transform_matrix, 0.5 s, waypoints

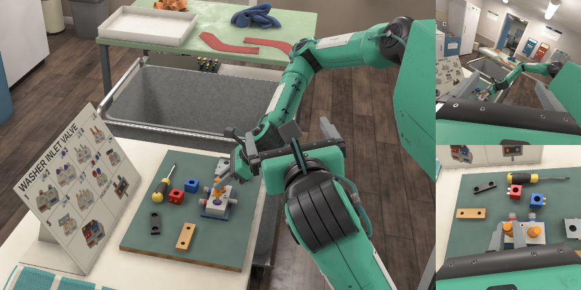R 510 -337 121, 61 -16 -77, -25 -97 0, 16. L 519 123 595, -14 -99 -7, -97 12 21, 110. Base. Camera 786 742 1028, -20 -80 -57, -98 22 4
right matrix: 0.750 -0.255 0.611 0.510 -0.196 -0.967 -0.162 -0.337 0.632 0.002 -0.775 0.121; gripper: 0.016
left matrix: 0.202 -0.970 -0.137 0.519 -0.098 0.119 -0.988 0.123 0.974 0.213 -0.071 0.595; gripper: 0.110
base: 0.000 0.000 0.000

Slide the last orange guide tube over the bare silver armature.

right matrix: 0.752 -0.264 0.603 0.510 -0.205 -0.964 -0.167 -0.336 0.626 0.001 -0.780 0.108; gripper: 0.011
left matrix: 0.202 -0.970 -0.137 0.519 -0.098 0.119 -0.988 0.123 0.974 0.213 -0.070 0.595
